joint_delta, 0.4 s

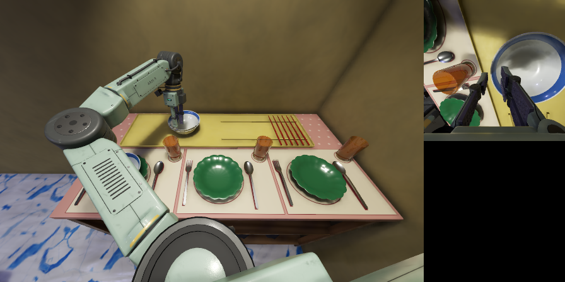R joints -40 104 87 79 -105 -105 79, 774 13 112, -15 9 -98, 86 -48 -17, 26. Torso joints 585. Base. Head -14 47. Camera 233 -19 534, 66 -17 -73, -24 -97 0

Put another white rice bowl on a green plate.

R488480506523515515493500 B500500500 E500500
